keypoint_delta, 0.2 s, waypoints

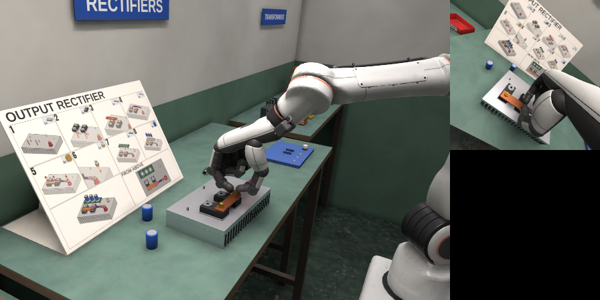R 48 400 771, 0 100 0, -90 0 44, 0, tips 25 54 154, 26 79 157, 9 62 96, -13 57 86, -30 57 77. Base. Camera 476, 2 36 93, 100 -6 0

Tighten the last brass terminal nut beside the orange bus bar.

R500501499496499496502499506t500505497i501492496m500500496r499501497l500501497 B500500500
